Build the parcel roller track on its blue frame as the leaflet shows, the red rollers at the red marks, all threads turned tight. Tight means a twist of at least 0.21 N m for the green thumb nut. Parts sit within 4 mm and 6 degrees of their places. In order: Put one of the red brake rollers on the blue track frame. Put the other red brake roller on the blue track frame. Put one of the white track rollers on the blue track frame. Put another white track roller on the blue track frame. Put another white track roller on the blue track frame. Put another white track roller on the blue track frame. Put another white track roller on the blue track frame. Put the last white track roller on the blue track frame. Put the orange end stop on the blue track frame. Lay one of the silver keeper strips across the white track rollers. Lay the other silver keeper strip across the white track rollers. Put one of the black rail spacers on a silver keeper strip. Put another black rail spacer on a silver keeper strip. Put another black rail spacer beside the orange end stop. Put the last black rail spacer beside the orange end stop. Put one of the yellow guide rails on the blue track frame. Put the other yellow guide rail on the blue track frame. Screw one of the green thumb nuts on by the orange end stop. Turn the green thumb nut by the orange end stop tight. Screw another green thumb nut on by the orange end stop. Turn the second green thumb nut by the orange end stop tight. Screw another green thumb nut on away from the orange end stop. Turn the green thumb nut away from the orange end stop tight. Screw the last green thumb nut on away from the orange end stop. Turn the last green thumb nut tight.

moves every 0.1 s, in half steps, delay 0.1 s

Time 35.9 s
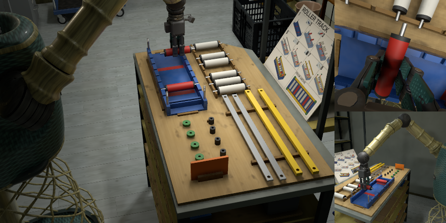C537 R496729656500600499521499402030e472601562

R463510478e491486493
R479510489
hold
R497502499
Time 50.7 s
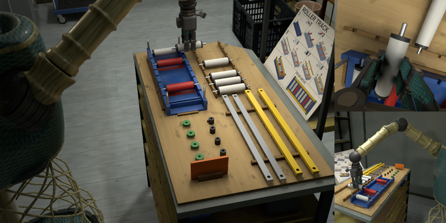C537 R509728667501600499521499402030e477612568

R407504491499500503500e470468501
R424506493e475476503
R447510497e483488506
R470510499
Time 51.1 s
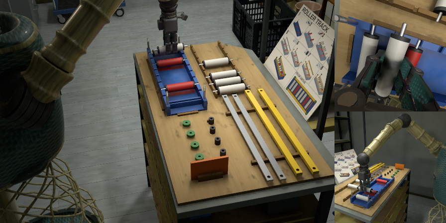C537 R489729665500600499521499402030e468603568

R489506498
R497502499
R500500500
hold
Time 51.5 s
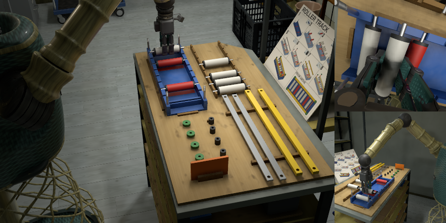C537 R488730665499600499521499402030e468603569

hold
hold
R500508500
R501518502
R501530502499500498500
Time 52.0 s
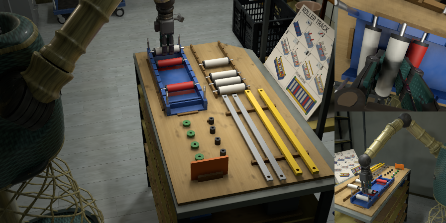C537 R488732665499600499521499402030e468604570

R500536500
R498530501
R498520501
R500510500
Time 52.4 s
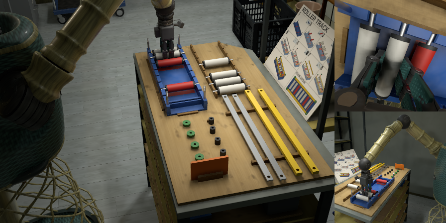C537 R488738665500600498521498402030e468607573

hold
hold
hold
R498500501500500500510
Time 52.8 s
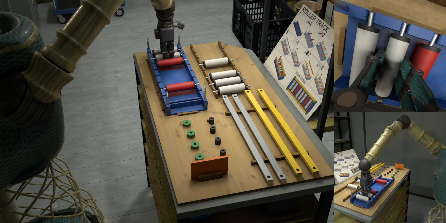C537 R488739665500600499521499402030e468607573

R500500500500500500507
hold
hold
R498494501
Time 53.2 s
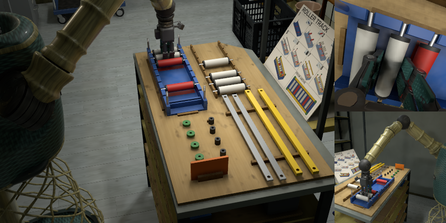C537 R488739665500600499521499402037e468607573

R498486501
R500472500e503488486
R499456498
R506450498
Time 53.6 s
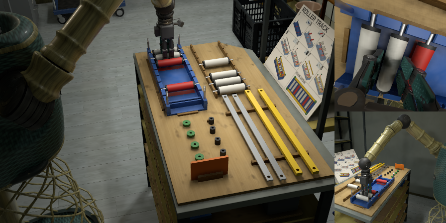C537 R488735665500600499521499402037e468606572

R516456496
R536470494500500500504
R561482491
R583494487e539524479
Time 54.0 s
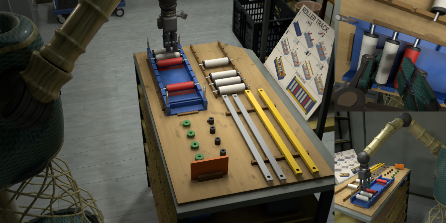C537 R495726664500600499521499402041e470603567

R595502485e547534478
R599508483
R599512485
R599514485
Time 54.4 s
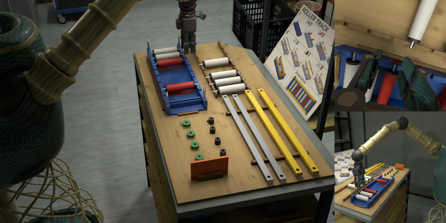C537 R516728661500600499521499402041e480611563

R599518483
R590518482500500500500e539546489
R576518486e533544491
R557514491e522532496
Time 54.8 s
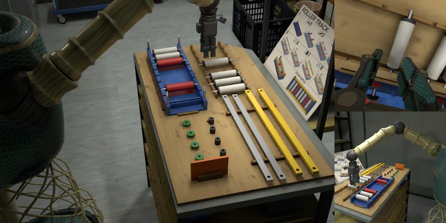C537 R534731657499600498521499402041e486619561

R533512496
R516506498
hold
hold
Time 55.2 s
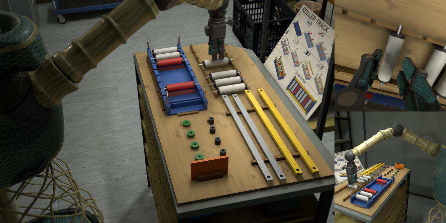C537 R541733656499600499521499402041e490624561

hold
R497500503
R499504503
R499514503
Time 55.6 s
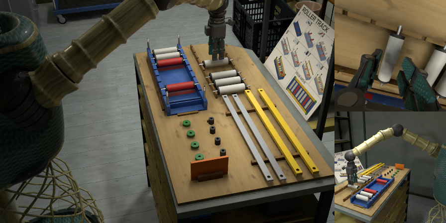C537 R541734657500600499521499402041e490624561

R498526501
R498540501
R500540500
R500534500
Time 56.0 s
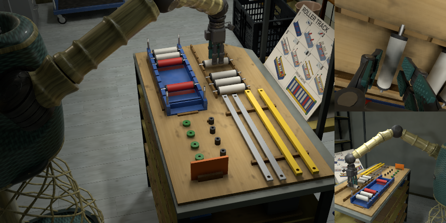C537 R540741657499600498521499402041e491628563

R500518500
hold
hold
R500500500500500500460
R500500500500500500460
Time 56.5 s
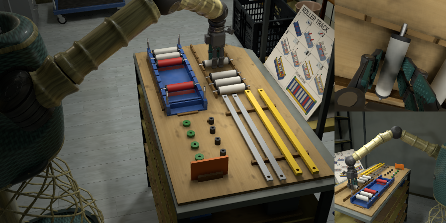C537 R540743657500600499521499402041e491629564

R500500500500500500460
hold
hold
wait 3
R498490501
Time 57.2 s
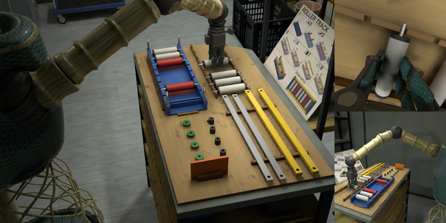C537 R540744657500600499521499402030e491629564

R498476501
R497460499e497482486
R492452497
R477454492
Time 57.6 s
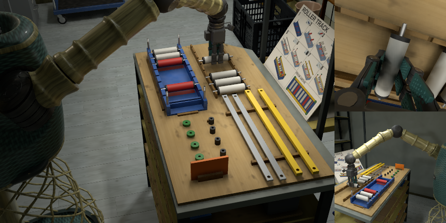C537 R540737656500600499521499402030e490625561

R454460486
R427468477
R411474470e471434470
R401482465e471436468
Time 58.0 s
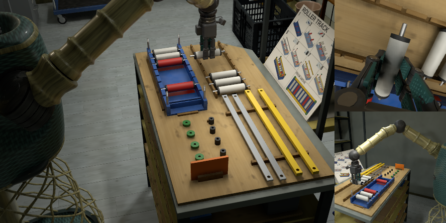C537 R526730652500600499521499402030e484612556

R400490464e468442474
R401496465e464446480
R402500467e464452484
R414504471e469462491
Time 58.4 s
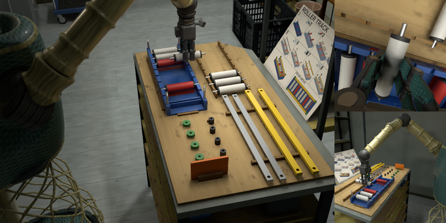C537 R504728644500600499521499402030e476599552

R430508475e476472494
R453510484
R474510493
R489506498
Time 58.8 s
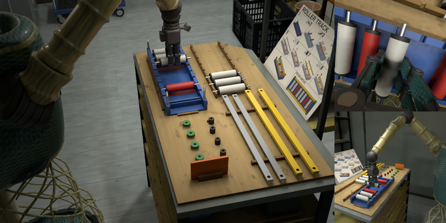C537 R494730641500600499521499402030e472595551

hold
hold
hold
R500508500
R498518501
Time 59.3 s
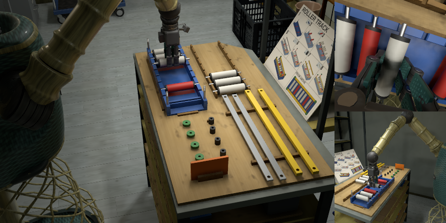C537 R493731641500600499521499402030e472595552

R498530501
R500534500
R500530500
R500520500
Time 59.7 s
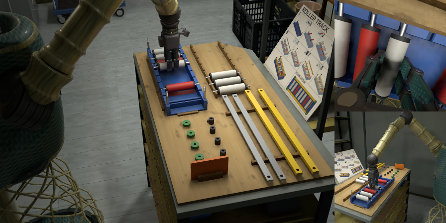C537 R493736641499600499521499402030e473598554

hold
hold
R500500500
hold
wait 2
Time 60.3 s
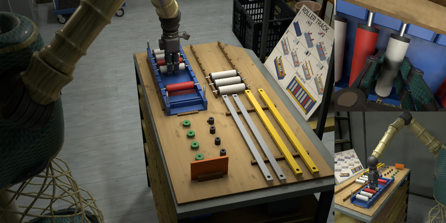C537 R493739641499600499521499402030e473599556

R498500501500500500510
R498500501500500500507
hold
R500500500
R500494500
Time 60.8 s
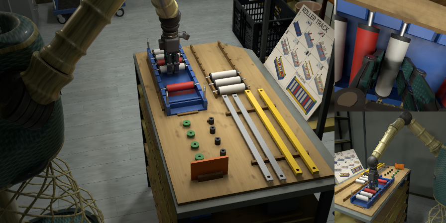C537 R493739641499600499521499402037e473599556

R500486500
R500472500e500490483
R500456500e497482475
R506450498e494480474
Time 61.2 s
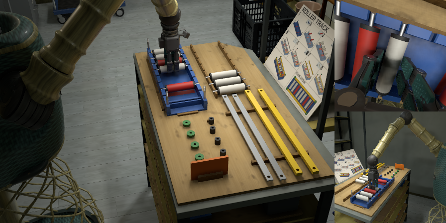C537 R493735641499600499521499402037e473596553

R518458495
R538470494500500500504
R562482489
R582492484
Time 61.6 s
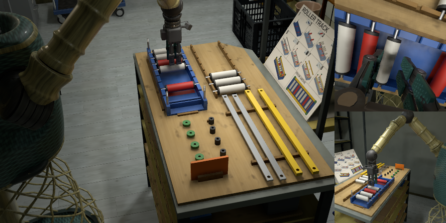C537 R499726640500600499521499402042e474595547

R595502480e544532475
R600508483e547540478
R600512483e545542483
R598514481
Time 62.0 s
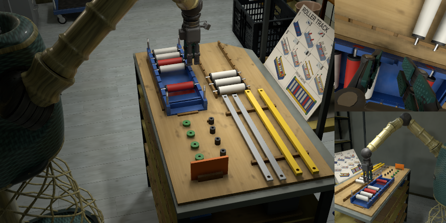C537 R519727635499600499521499402041e484604543

R597518480
R589518481
R576518486
R556514489
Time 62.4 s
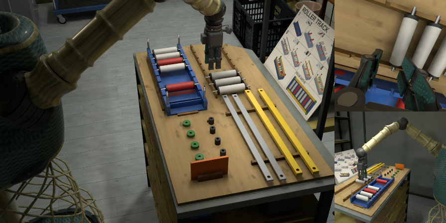C537 R537731632499600499521499402041e490610541

R534510493
R516506496
R506502500
hold
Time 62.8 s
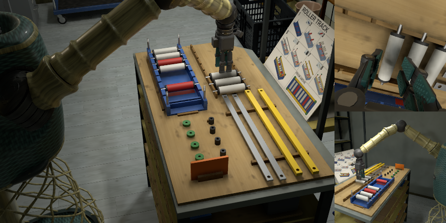C537 R546733630499600499521499402041e493615541

R499500503
Re503504497
hold
hold
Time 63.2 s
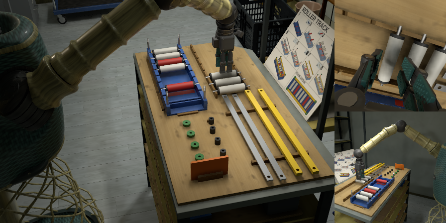C537 R546733630499600499521499402041e494616540

R498508501
R497520503
R497534503
R498544501
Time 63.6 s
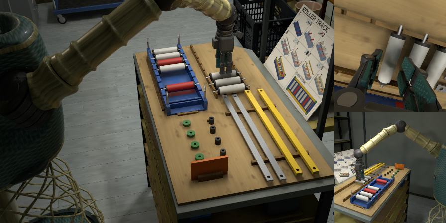C537 R546736630500600499521499402041e494617542

R500538500
R500526500
hold
hold
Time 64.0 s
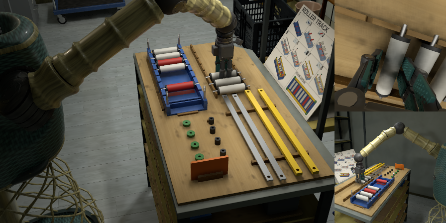C537 R546743630499600499521499402041e495620544

R500500500
R500500500500502500460
R500500500500502500460
R498500501500500500460
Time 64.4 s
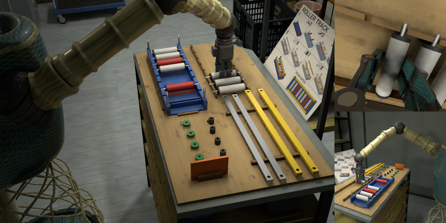C537 R546744630499600499520499402035e495620544

hold
hold
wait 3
R500490500
R500476500e500492489
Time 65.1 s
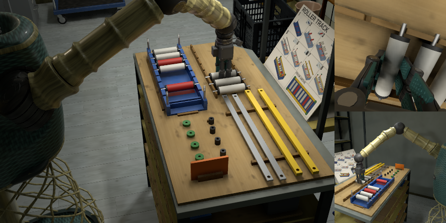C537 R546743630499600499521499402030e495620544

R498458501
R494448500
R476450499
R454460496
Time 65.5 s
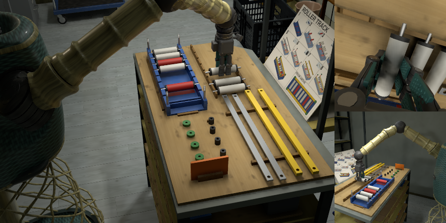C537 R545735630500600499521499402030e493614541

R428470496e472452487
R406476496e465448488
R393484496e461448494
R392490497e461452498
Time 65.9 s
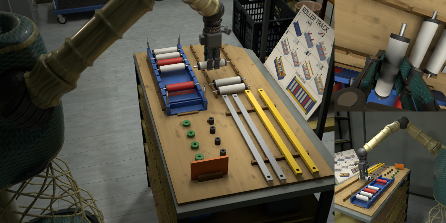C537 R531729629500600499521499402030e487606539

R393496496e460456503
R395500495e460460507
R406506496e466470511
R422508498
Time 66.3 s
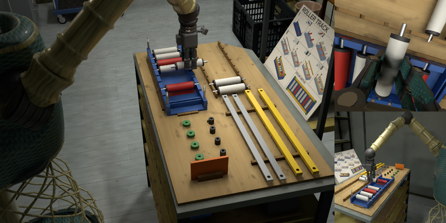C537 R505728629500600499521499402030e476594540

R449510501
R470512501
hold
hold
